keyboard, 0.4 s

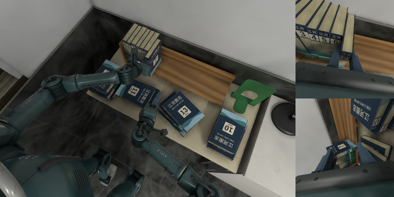R -6 761 293, 35 37 86, -14 93 -34, 62. L -44 740 518, 43 51 74, 86 0 -50, 23. Base. Camera 1695, -6 92 38, 100 7 0

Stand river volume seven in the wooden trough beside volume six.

L> f1 w1 k1 z12
